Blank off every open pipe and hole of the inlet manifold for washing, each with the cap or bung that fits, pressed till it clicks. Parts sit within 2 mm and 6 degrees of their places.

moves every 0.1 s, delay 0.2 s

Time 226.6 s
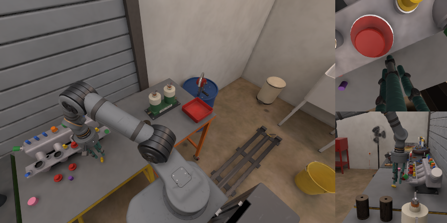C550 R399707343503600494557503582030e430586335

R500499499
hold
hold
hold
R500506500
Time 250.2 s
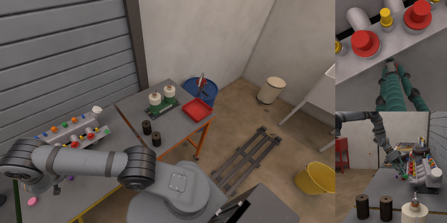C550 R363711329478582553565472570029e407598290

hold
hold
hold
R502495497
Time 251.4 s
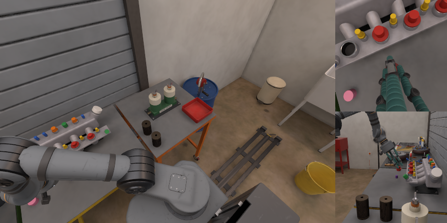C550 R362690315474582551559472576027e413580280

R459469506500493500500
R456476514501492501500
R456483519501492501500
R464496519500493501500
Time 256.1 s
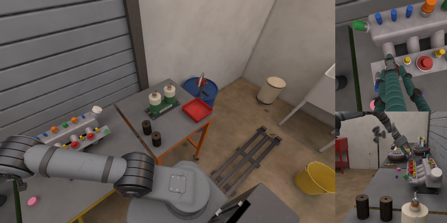C550 R333685323465582545545472585037e408591288

R502476498
R502479498
R501490498
hold
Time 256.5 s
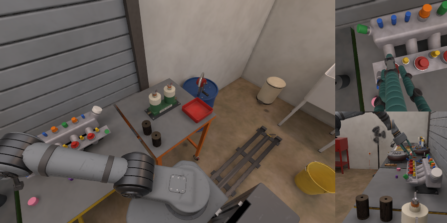C550 R334677323465582545545472585037e410585287

hold
hold
R507485493500500500540
R513472484500500500540
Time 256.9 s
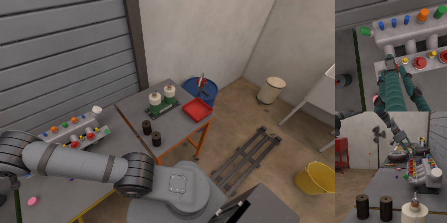C550 R334676322465582545545472585037e411585287

R517467478500500500540
R518470477500501499540
R515475481500501499540
R511480486500500499533
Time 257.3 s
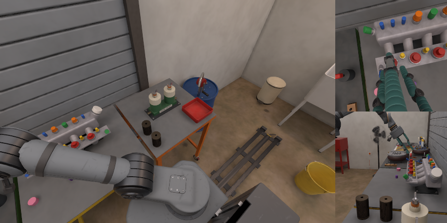C550 R339665315465582545545472585052e417573282

R508485491
R505489494
R502495497
hold
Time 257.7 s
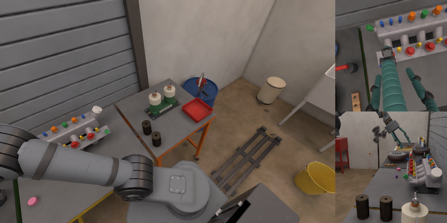C550 R344657309465582545544472585088e422568279

hold
hold
R500499500
hold
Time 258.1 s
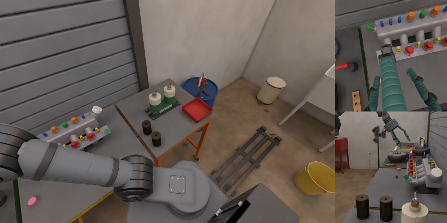C550 R344656309465582545544472585089e422567279

R500500500
hold
hold
hold
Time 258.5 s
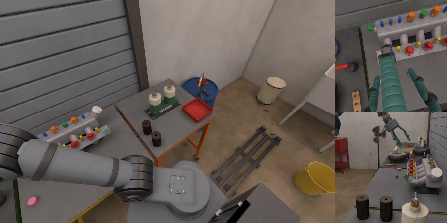C550 R344656309465582545544472585089e422567279

hold
hold
hold
hold
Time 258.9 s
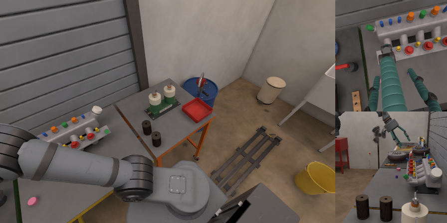C550 R344656309465582545544472585089e422567279

hold
hold
hold
hold
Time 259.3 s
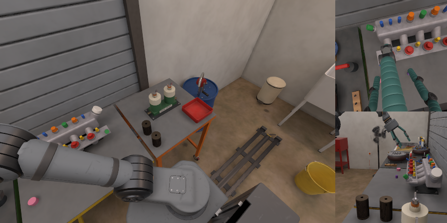C550 R344656309465582545544472585089e422567279

done
